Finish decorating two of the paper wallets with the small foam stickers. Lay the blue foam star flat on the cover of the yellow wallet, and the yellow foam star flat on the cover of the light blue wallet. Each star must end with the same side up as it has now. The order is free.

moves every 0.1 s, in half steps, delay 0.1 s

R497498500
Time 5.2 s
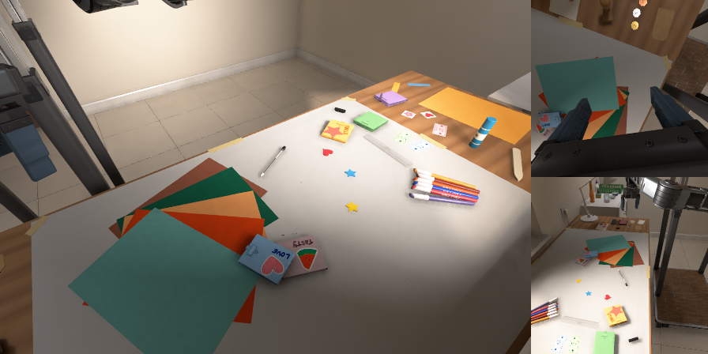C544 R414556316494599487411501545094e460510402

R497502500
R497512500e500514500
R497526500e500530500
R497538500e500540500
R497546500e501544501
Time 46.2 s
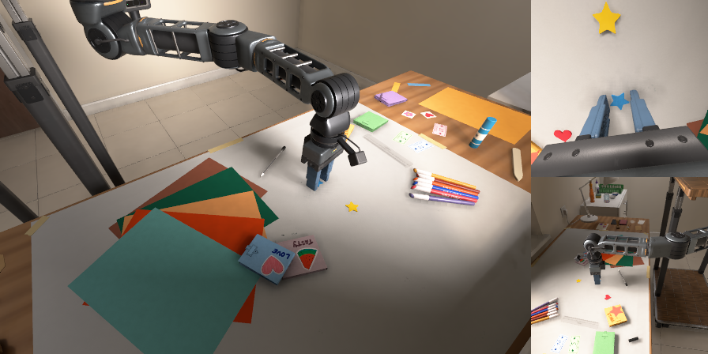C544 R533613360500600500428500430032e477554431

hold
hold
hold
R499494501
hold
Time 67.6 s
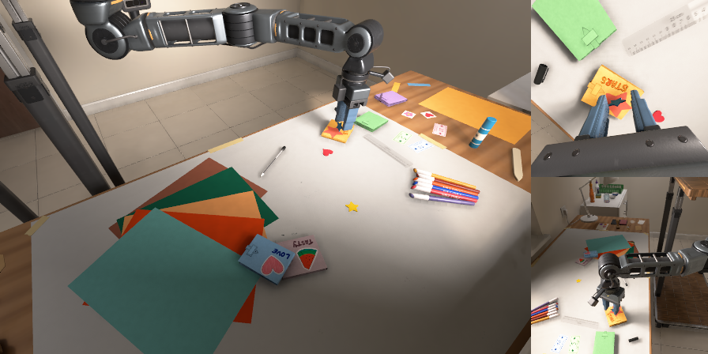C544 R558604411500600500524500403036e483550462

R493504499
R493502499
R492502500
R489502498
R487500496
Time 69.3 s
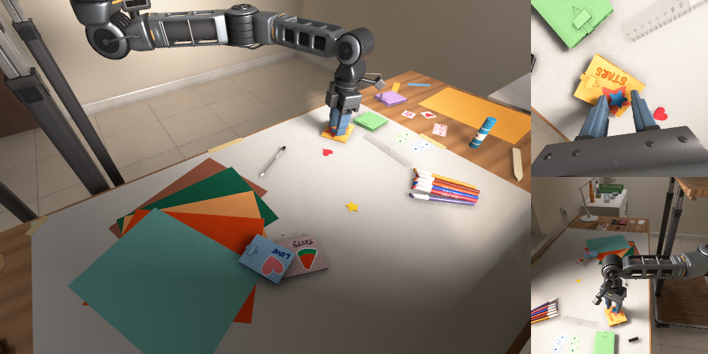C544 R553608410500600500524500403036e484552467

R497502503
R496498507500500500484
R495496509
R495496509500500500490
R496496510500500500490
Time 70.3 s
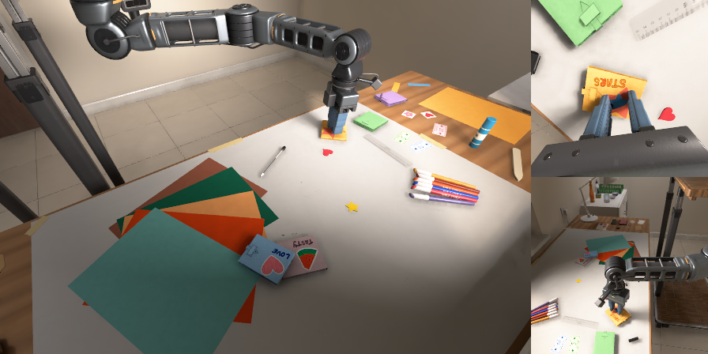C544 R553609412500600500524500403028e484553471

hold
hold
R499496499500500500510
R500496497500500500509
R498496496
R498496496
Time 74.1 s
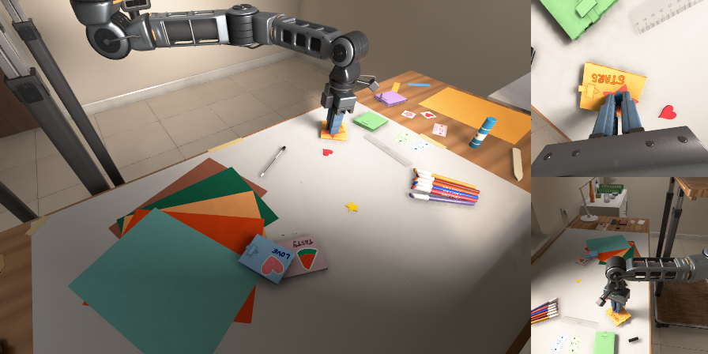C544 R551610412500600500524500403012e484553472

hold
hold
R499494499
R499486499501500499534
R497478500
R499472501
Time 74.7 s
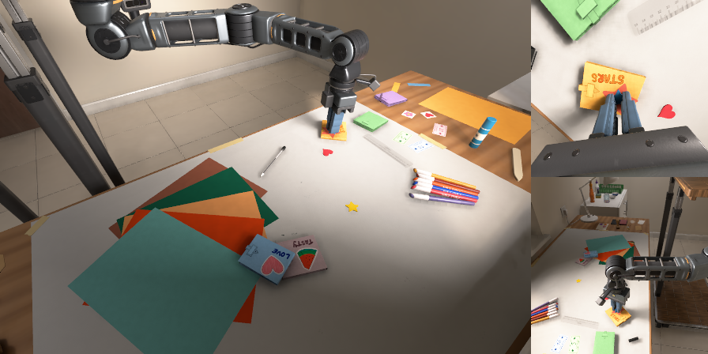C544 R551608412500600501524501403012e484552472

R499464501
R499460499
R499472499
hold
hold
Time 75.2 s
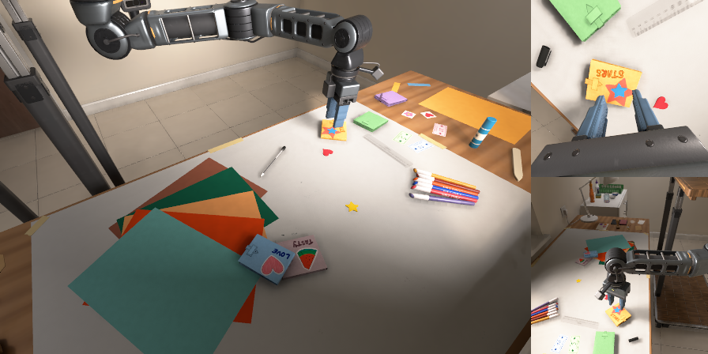C544 R551602412500600500524500403046e483548471

R497496500
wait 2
R499496477498504496500
R500494452498510490500
R502496426498516485500
R504496409499520480500
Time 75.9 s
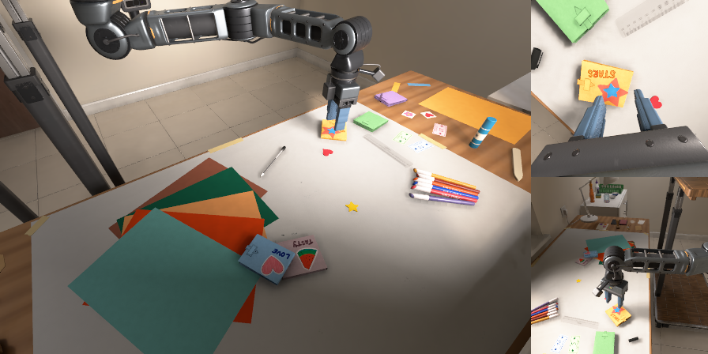C544 R551602405505600499519498402046e483548466

R506498398497522479500
R507498396497520479500
R508498399499520480500
R506496398499522480500
R508492399499522477500
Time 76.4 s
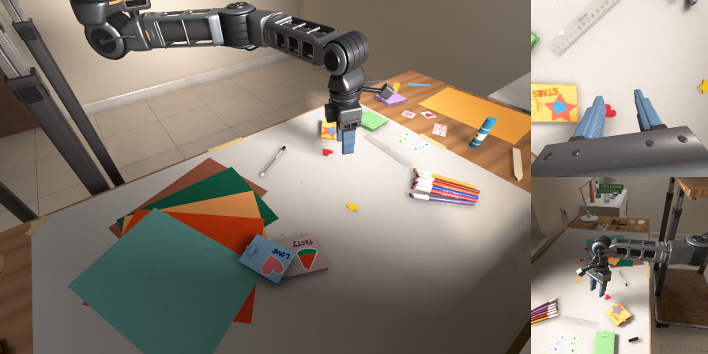C544 R553602377522597496498496400046e481548446

R506490398499522477500
R506492398499524477500
R506498401499526477500
R504504412499522480500
R501510428499518483500
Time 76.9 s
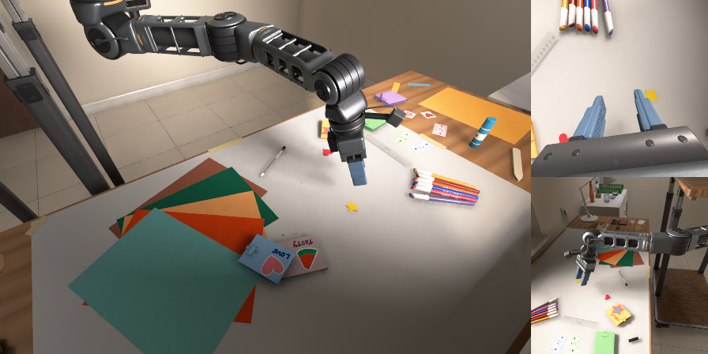C544 R555602349539591488475498403046e475550425

R500514449499514486500
R501514466500510492500
R499506483500506494500
hold
R499496501
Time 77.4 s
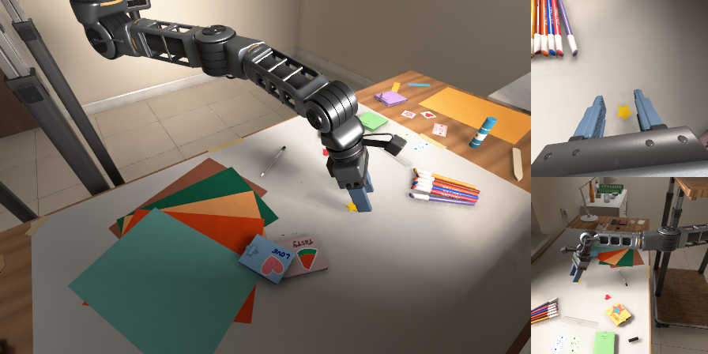C544 R555605339546587484466500406046e472553419

hold
R499498499500500500466
R504506496
R508512491
R505514494
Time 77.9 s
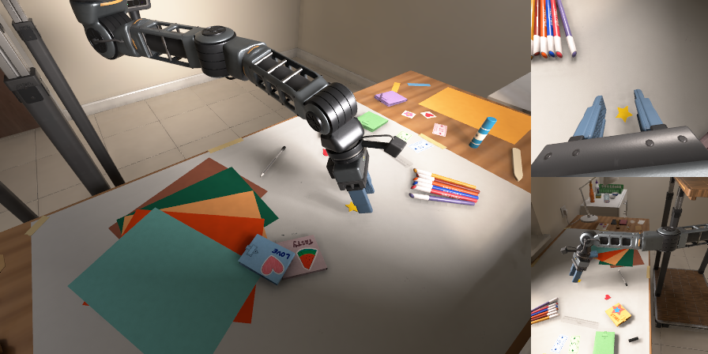C544 R556607338545588483465500406046e469555414

R501510499
R499506501
R497506500
R499506501
R497506500
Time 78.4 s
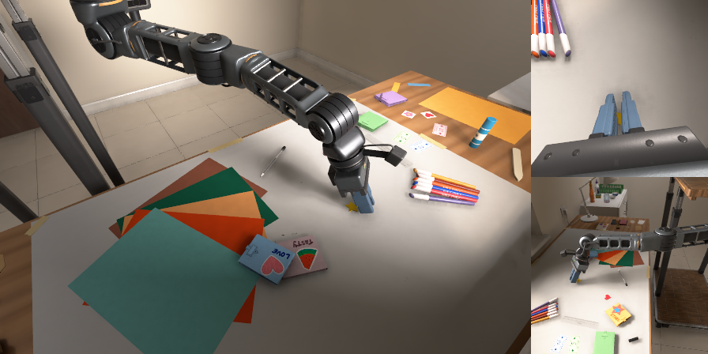C544 R557611337546587483465500406012e468557413

R497504500
R497502500
hold
hold
R494504500
R490504502
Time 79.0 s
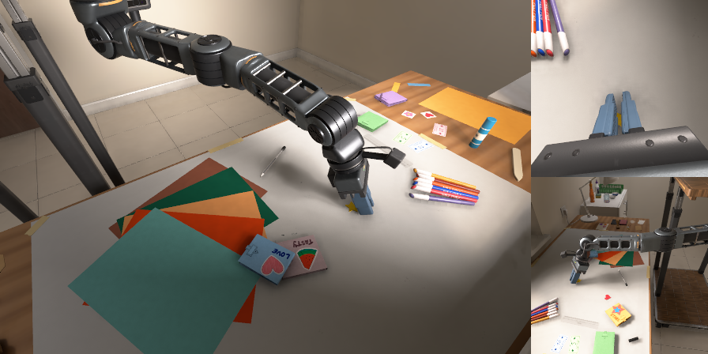C544 R557611337546587483466500406012e469557413

R486504504
R485504505
R485504505
R486504504
R483504504
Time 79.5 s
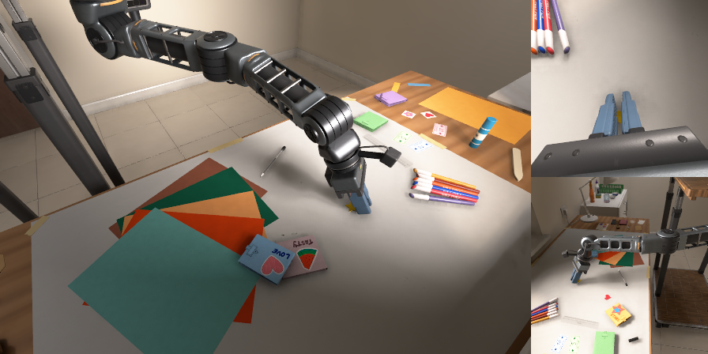C544 R556611338547586483466500406012e472556418

R482504505
hold
R482504505
hold
hold
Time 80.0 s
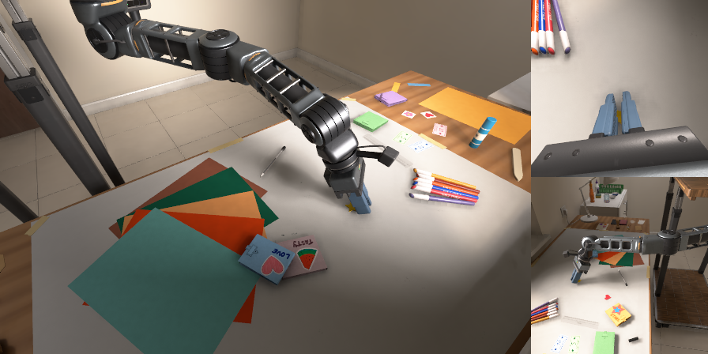C544 R556611338548586482466500406012e473556420

R479504505
R476504508
R474504508
R472504510
hold
R475508510
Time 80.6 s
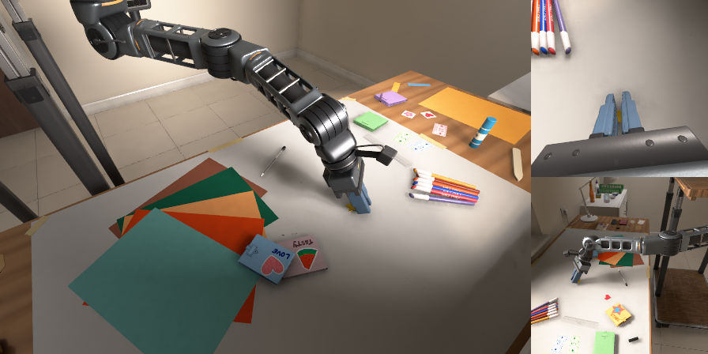C544 R554611338549585482466500406012e474555423

hold
hold
R493498502
R494490500502502504508
R498486496500514503500
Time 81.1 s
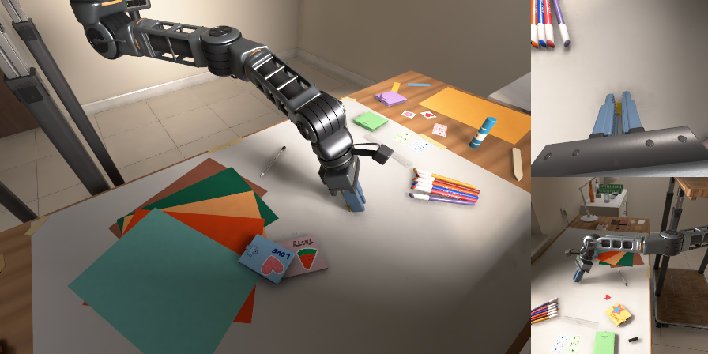C544 R552611339546587483465500406012e474555423

R505484491501528501500
R508490491503534503500
R505494488502536504500
R505498491500534503500
R502500491501530501500
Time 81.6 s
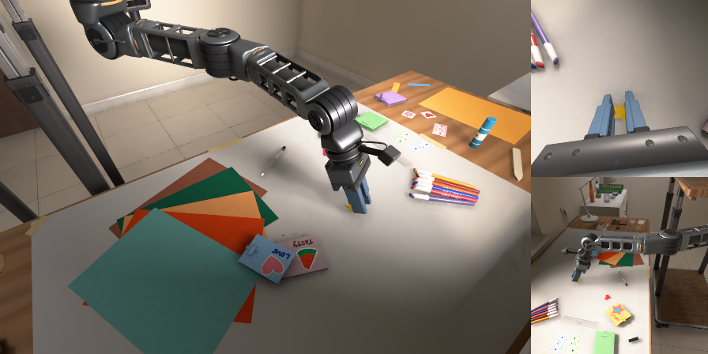C544 R554609337537589473441500419020e472556419

R501504496500518500500
R497506497500506500500
R499506501
R497504500
R499504501
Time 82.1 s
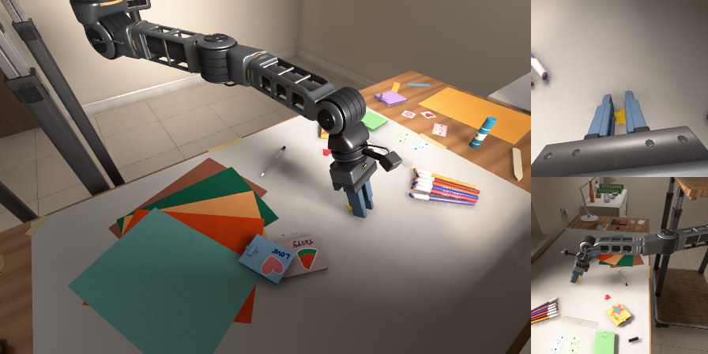C544 R555611335533589469432500426020e471558417

R499506501
hold
hold
R495506506
R492506509
R489506512
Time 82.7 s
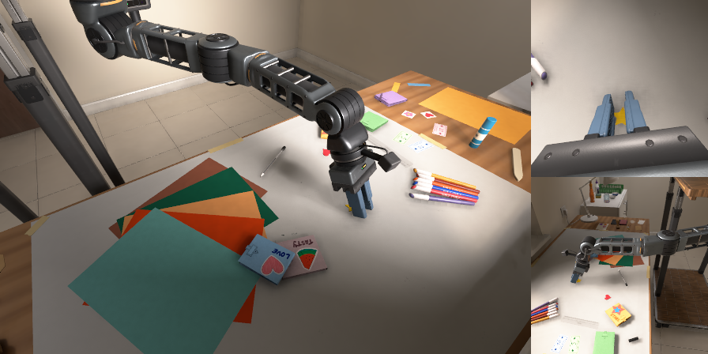C544 R555611336534589469432500426020e472558420

R488506511
R488506511
R488506511
R486506512
R485508514
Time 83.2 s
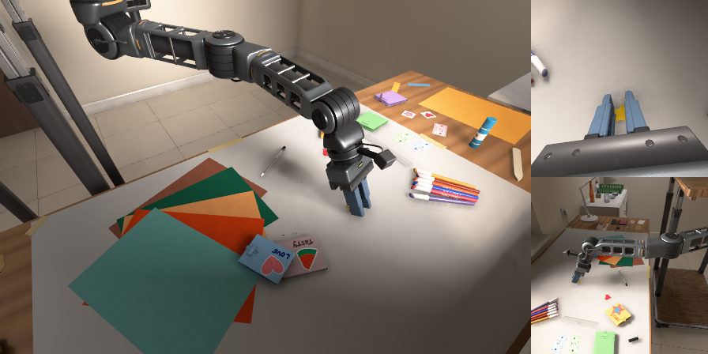C544 R554611337535588468432500427020e475558425

hold
R485508514
hold
hold
hold
R484510515
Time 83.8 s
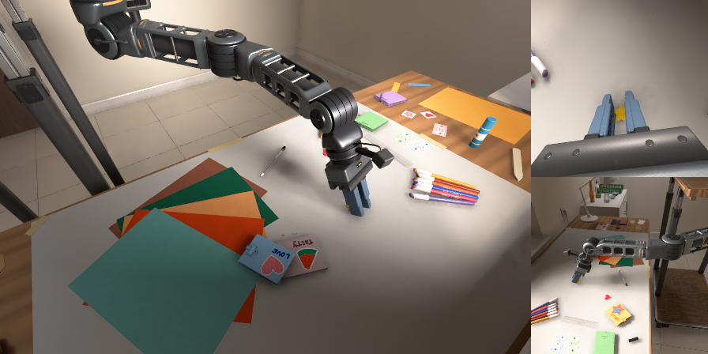C544 R554611337536587467432500427020e476558426

R482510516
R481512518
hold
hold
R480512519
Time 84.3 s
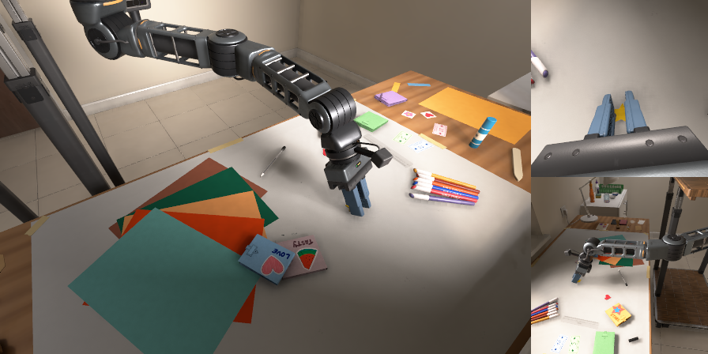C544 R554611337537586466431500427020e476558428

R477514520
hold
R476514521
hold
hold
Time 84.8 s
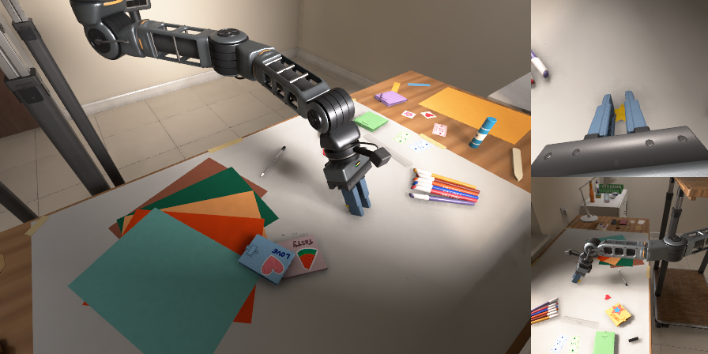C544 R554611337538586465431500427020e477558430

hold
R476512521
hold
R476510521
R476508521
R477508522
hold
R493508507
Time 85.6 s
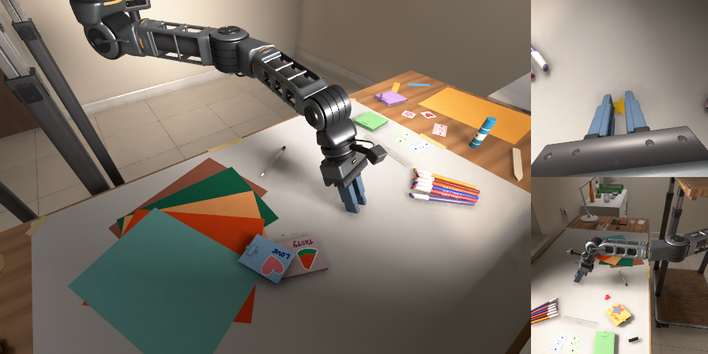C544 R551611339536587467432500427021e477557431

hold
R496504502
hold
hold
R496494502
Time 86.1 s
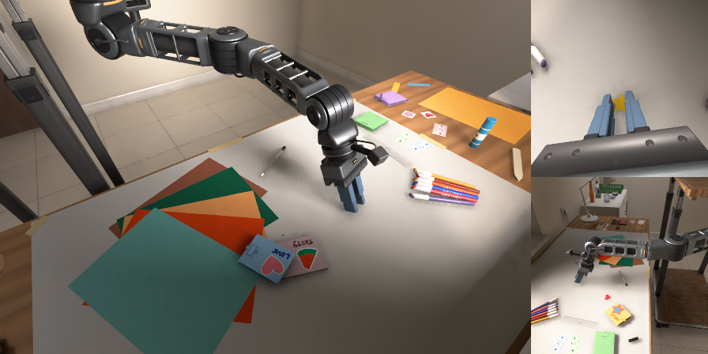C544 R551611339534589469432500426021e477557430

R497488500501500501521
R498484496501510501500
R500486492501520501500
R501494493501526501500
R502498491501528501500
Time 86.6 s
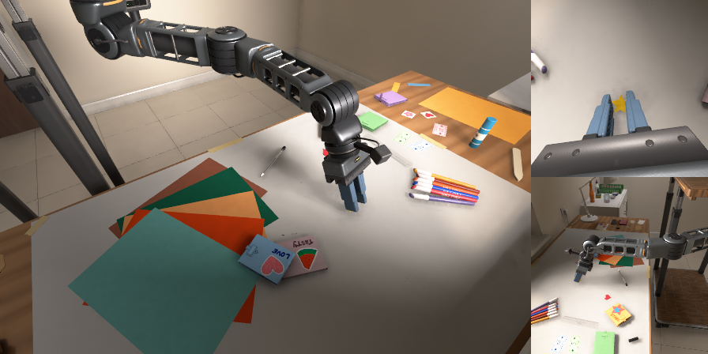C544 R551609338530590467425500433032e475557426

R502502491501520501500
R501504493501512501500
R500502497500506500500
hold
hold
